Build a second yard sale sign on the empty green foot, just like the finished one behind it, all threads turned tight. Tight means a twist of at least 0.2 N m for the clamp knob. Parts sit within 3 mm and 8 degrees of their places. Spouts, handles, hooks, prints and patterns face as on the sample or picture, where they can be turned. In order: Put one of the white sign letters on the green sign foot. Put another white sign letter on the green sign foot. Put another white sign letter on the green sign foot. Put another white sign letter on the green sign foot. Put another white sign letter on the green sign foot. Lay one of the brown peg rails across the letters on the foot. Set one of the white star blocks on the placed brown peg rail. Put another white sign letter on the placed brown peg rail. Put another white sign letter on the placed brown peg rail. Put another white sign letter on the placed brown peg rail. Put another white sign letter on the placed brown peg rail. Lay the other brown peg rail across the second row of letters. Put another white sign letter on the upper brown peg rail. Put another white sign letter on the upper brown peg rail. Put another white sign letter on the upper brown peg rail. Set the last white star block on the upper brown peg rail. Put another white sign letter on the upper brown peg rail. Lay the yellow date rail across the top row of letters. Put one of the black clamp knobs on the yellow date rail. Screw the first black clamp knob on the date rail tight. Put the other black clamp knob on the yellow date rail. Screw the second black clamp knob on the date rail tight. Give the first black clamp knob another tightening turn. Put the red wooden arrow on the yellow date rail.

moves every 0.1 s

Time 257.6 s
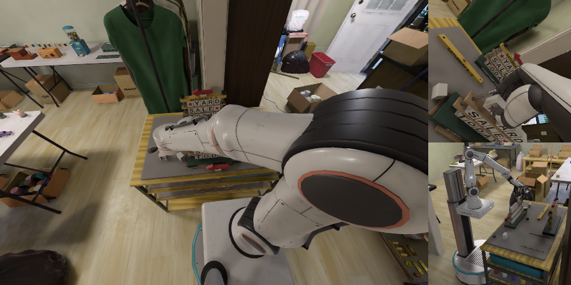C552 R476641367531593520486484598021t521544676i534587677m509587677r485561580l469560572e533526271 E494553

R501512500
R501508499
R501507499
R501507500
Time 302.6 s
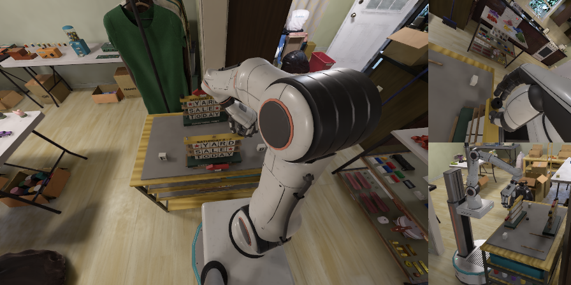C552 R534633373499600499599501485040t522536676i533597678m509597678r486557594l469555584e530528284 E494553

R499498499501448500500
R500498499501448500500
R501498498501449501500
R501498498502455501500
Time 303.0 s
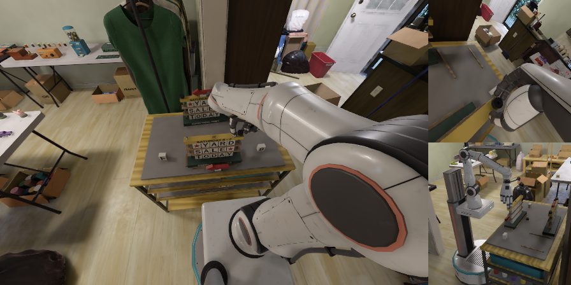C552 R533633373500600498581501559040t522536676i533597678m509597678r486557594l469555585e538527261 E494553

R500498499502461501500
R500498499501465501500
R501498500502472501500
R501498500502480501500
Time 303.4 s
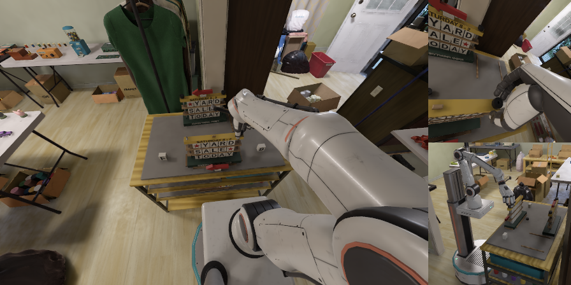C552 R533633373500600499540501592040t522536676i533597678m509597678r486557594l469555585e539529248 E494553

R501498500501483501500
R501499500501483500500
R501499500501483500500
R501499500501484501500
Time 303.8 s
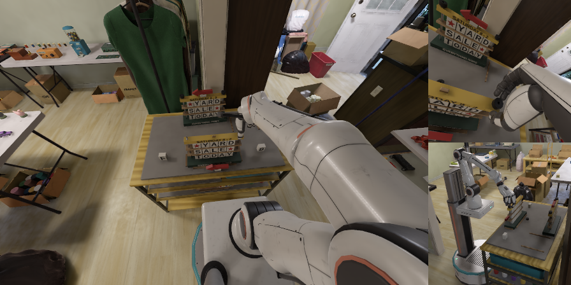C552 R533632373501600499514501599040t522536676i533597678m509597678r486557594l469555585e536530245 E494553

R502499501501484501500
R502499501500484501500
R501499501500484501500
R501500500500484501500
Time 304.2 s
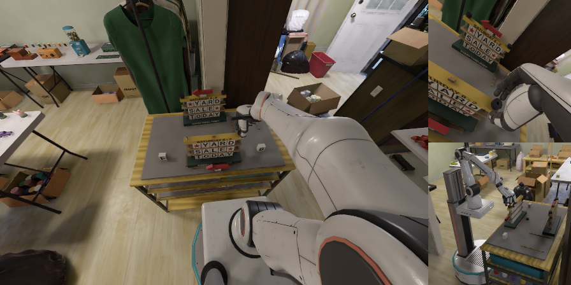C552 R533632373500600499489501599040t522536676i533597678m509597678r486557594l469555585e534529247 E494553

R501500499500484500500
R501499500500484500500
R501500500500481501500
R500501500500477501500
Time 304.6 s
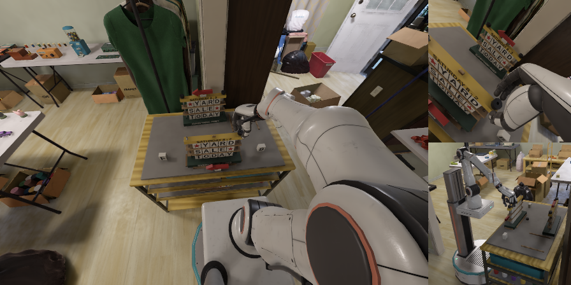C552 R533632373501600500463500593040t522536676i533597678m509597678r486557594l469555585e532528252 E494553

R500500500500475501500
R501500500500474501500
R501500500500470501500
R501500500499464500500
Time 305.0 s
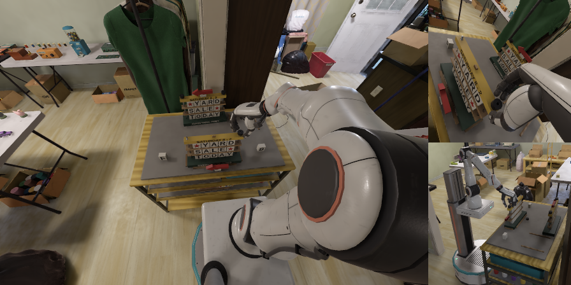C552 R533632373500600501429499570040t522536676i533597678m509597678r486557594l469555585e534527263 E494553

R501501500499458500500
R500501500499452501500
R500501500498456501500
R501501500498475500500
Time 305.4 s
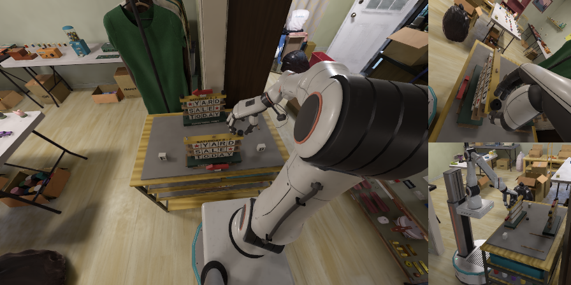C552 R533632373500600502401500512040t522536676i533597678m509597678r486557594l469555585e540528283 E494553

hold
hold
hold
hold
hold
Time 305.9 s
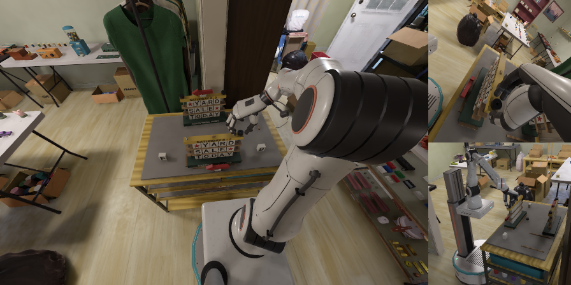C552 R533632373500600500400500505040t522536676i533597678m509597678r486557594l469555585e541528286 E494553

R501500498
hold
hold
R501499499500501500500t500501500i501497499
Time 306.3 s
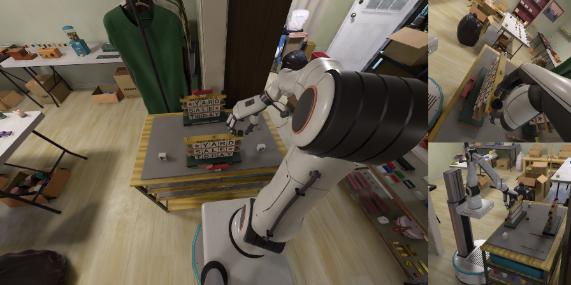C552 R533632373500600500400500505040t522536676i533597678m509597678r486557594l469555585e541528286 E494553

R501499499500502500500t500506500i501492499m500494500
R500499499500503500500t500512500i500487500m500489500
R500499500500503500500i500489500m500489500
R500499500500502500500t500510500i500495500m500490500
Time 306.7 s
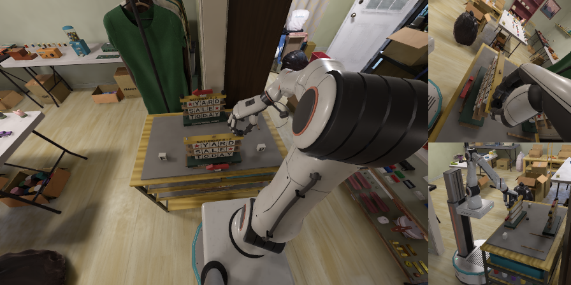C552 R533632373500600500400500509022t522544677i534586679m509589679r486557594l469555585e540528285 E494553

R501499499500502500500t500502499m500499499
R501500499500503500500t500508497i499496498m499497497r500500497l501501498
R500500499500506500500t501514495i498493497m499494496r500500496l501501496
R500499499500523500500t502515495i498492497m499492496r500500496
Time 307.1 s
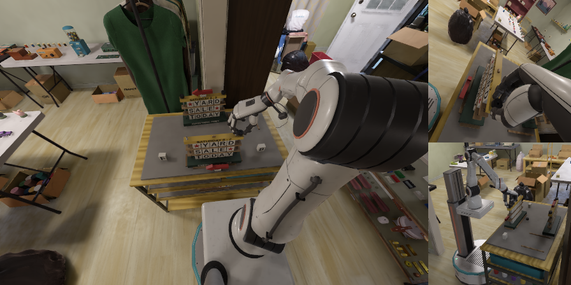C552 R533632373500600499402500519020t521545676i534586678m509588677r486557591l470556582e540528283 E494553

R501498499500540500500t502515496i498492498r500500496l501501496
R501498499501544499500m500492498r500500496l501501496
R501498499501542499500r500500496
R501498499502537499500t501514496i499491497r500501496l500501497
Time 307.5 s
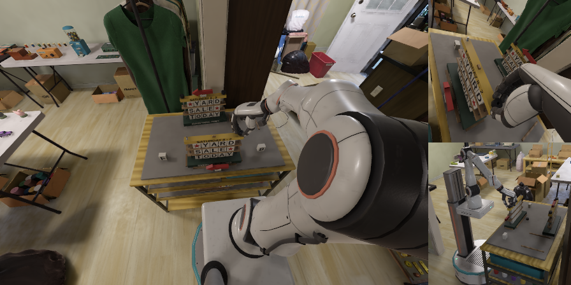C552 R534632373499600498428501569020t522546676i534586678m509588678r486557587l470557578e535526265 E494553

R501498499502529499500m500492497r500501496l500501497
R501498499501525499500
R501499499501523499500r500501496l500501497
R501498499501522498500
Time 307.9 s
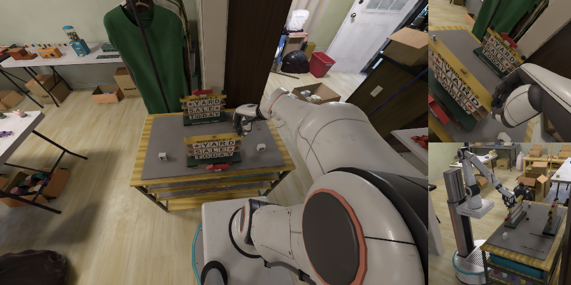C552 R534632373499600499466500594020t522546676i535586678m509588678r486559582l469559574e532528253 E494553

R501498499501520499500
R501498500500518499500r499502498l500501499
R501498499500516499500
R500498499500516499500
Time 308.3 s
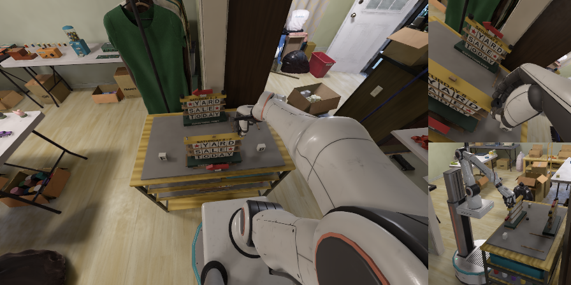C552 R534632373499600500493500600020t522546676i535586678m509588678r486560580l469560572e533529246 E494553

R500498499500516499500
R500498500500516499500
R500498499500516499500
R500498499500517499500
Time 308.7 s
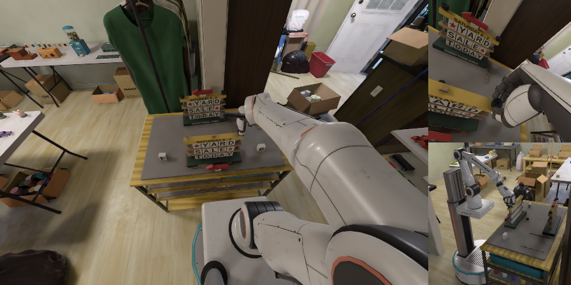C552 R533632373499600500518500598020t521546676i535586678m509588678r486560580l469560572e536530244 E494553

R500499499500517499500
R500499499499517499500
R500499499499517499500
R500499499499520499500
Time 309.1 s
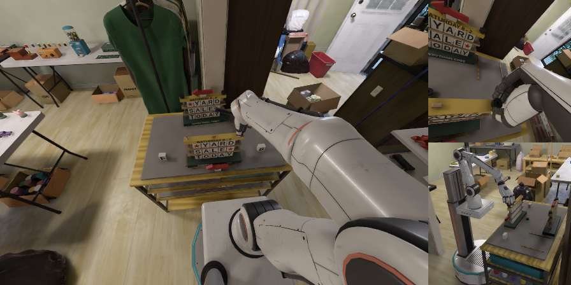C552 R534632373499600500544500590020t521546676i535586678m509588678r486560580l469560572e539529246 E494553

R500499499499529499500
R500499500499535499500
R500499500499541499500
R501499500499546499500
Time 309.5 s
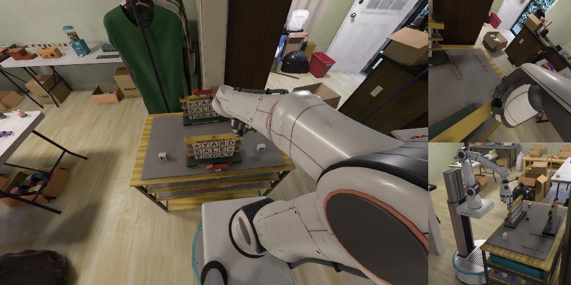C552 R534632373499600501580500560020t522546676i535586678m509588678r486560580l469560572e539527259 E494553

R501499500499550499500
R501499499498551499500
R501499499498551500500
R501499499498551500500
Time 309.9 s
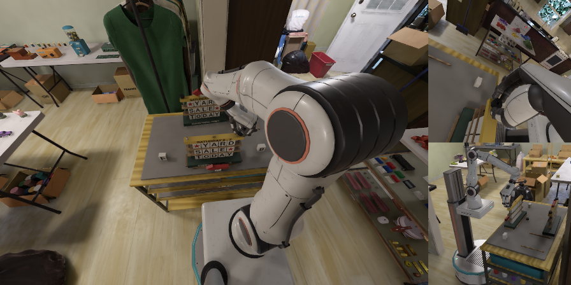C552 R534632373500600502598501478020t522545676i535585678m509588678r486560580l469560572e531527282 E494553

R501499499498550500500
R501500499498550500500
R501500499499551500500
R501499498499551501500
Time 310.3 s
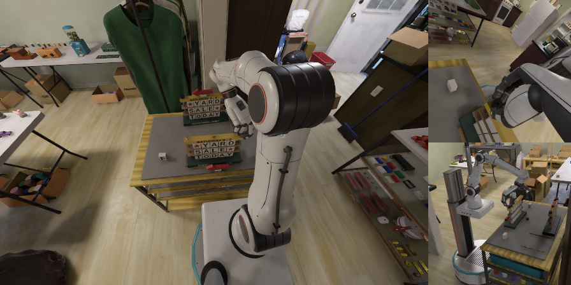C552 R534632373501600501555500417020t522545676i534585678m509587678r486560580l469560572e529533301 E494553

R501499498499552501500
R501499498500551501500
R500500498500550501500
R500499498500550502500
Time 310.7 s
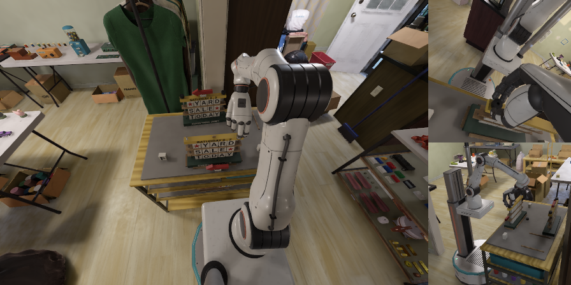C552 R534632373502600500482500402020t521545676i534585678m509587677r486560580l469560572e534536309 E494553

R500499499500537502500
R500499499500517502500t503515496r500501499
hold
hold
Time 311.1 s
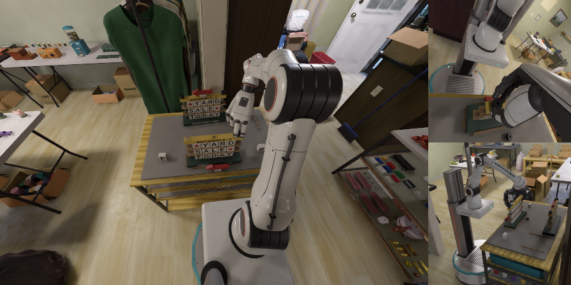C552 R534632373500600500458500409020t522545676i534585678m509587678r486561579l469560572e538536309 E494553

hold
hold
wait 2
R499499499500501500500t501511497i498494498m500495498
R499499499500502500500t500503499i499498499m500499499
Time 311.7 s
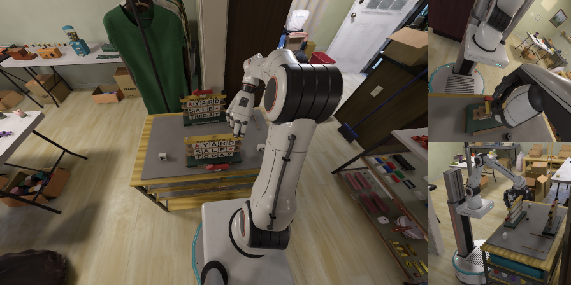C552 R534632373500600500458500409020t522545676i534585678m509587678r486561579l469560572e538536309 E494553

R500499499500502500500t500499500i500501500m500501500
R500499499500503500500t500499500i500501500m500502500
R500499499500503500500t500498500i500502500m500502500
R500499499501499500500t500498500i500502500m500502500
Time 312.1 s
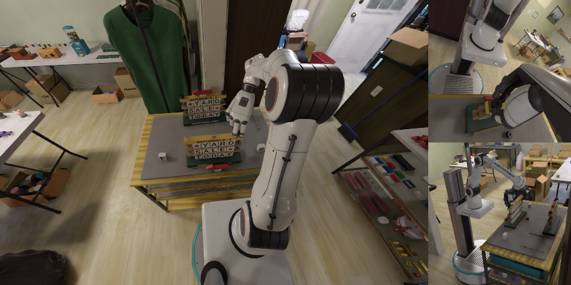C552 R533632373500600500454500411025t522542676i534587678m509590678r486561579l469560572e538536308 E494553

R500499498501479500500t500494500i500508500m500506500r500499502l500499502
R500499498500458500500t500493500i500511500m500507500r500498506l501497504
R499499499499450500500t499495500i499508500r500498505l501497508
R500500500499448500500r500498509l501499504
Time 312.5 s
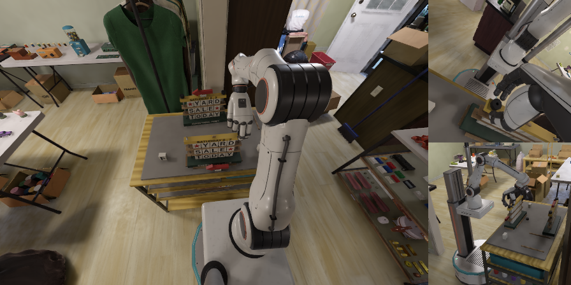C552 R533632373499600500513501401040t522536676i534597678m509596678r486559585l469557578e533536308 E494553

R500500499500448499500r500500506l500500502
R500499499500448499500r500500505l500500502
R500498499500447499500r500500503
R500498499500447499500r500500503
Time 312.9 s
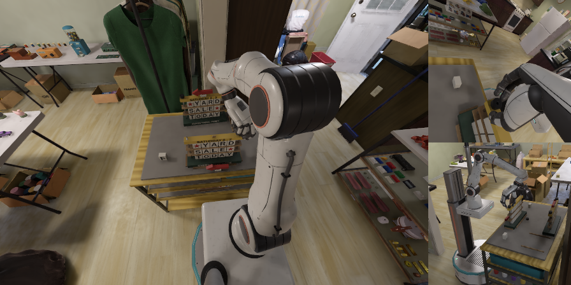C552 R534632373499600500580501440040t521535676i533597678m509597678r486558591l469557581e529532298 E494553

R500498499500449499500r500499502l501500502
R500498499501448500500r500499502l501500502
R500498499501448500500l500500502
R501498499501448500500l500499502
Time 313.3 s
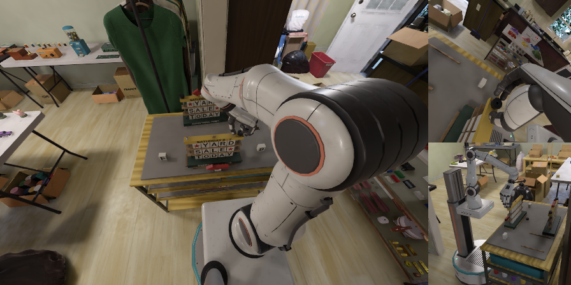C552 R533632373500600499600500505040t521535676i533597678m509597678r486557594l469557582e532527278 E494553

R501499499501448500500
R500499498501450501500
R500498498501455501500l501500501
R501498499502460501500
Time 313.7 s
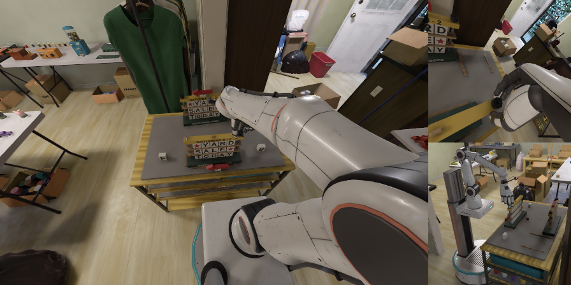C552 R533632373500600498564501577040t521535676i533597678m509597678r486557594l470556584e539527256 E494553

R501498500502466501500
R501498500502473501500
R501498500502479500500
R501498500501483500500
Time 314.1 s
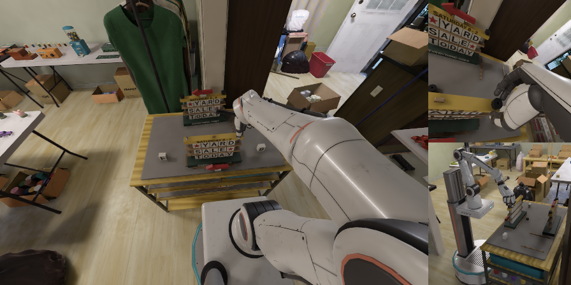C552 R533632373500600499533501594040t521535676i533597678m509597678r486557594l470556584e538529246 E494553

R501499500501484501500
R501499500501483501500
R502499500501483501500
R502499501501484501500
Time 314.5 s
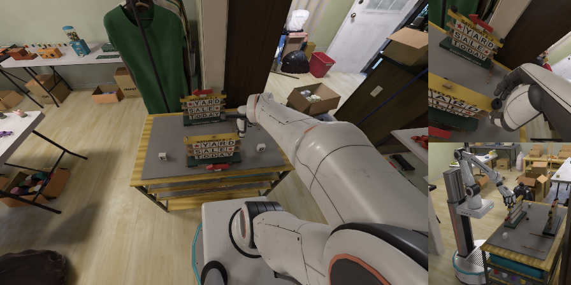C552 R533632373500600500507500600040t521535676i533597678m509597678r486557594l470556584e535530245 E494553

R502500500500484501500
R501499500500484500500
R501499500500484500500
R501500500500484501500
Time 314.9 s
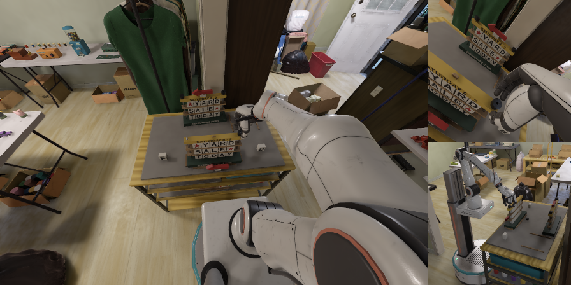C552 R533632373501600500479500598040t521535676i533597678m509597678r486557594l470556584e533529247 E494553

R501500500500483501500
R501500500500480501500
R501501500500477501500
R501500501500475501500
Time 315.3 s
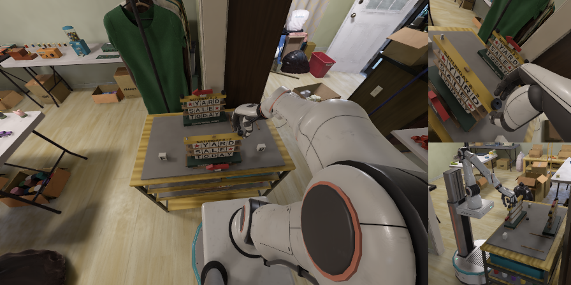C552 R533632373500600500449500586040t521535676i533597678m509597678r486557594l470556584e532528254 E494553

R500500500500474501500
R500500500499470500500
R501500500499463500500
R501501500499457501500
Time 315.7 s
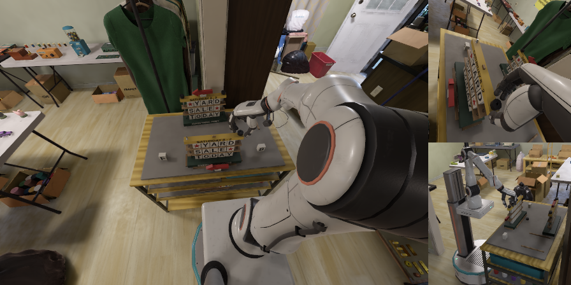C552 R533632373501600501418500558040t521535676i533597678m509597678r486557594l470556584e536526268 E494553

R501501500499452501500
R501501500498457500500
R501501499498476500500
hold
